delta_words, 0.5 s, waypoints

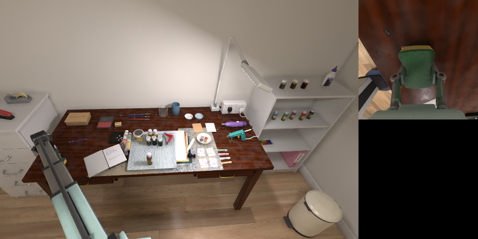R -761 985 695, 0 100 0, 6 0 100, 50. Base. Camera 1004, 2 65 76, 100 -3 0

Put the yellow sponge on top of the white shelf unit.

R right 4 up 48 away 26 ccw 1 close 1 B500500500
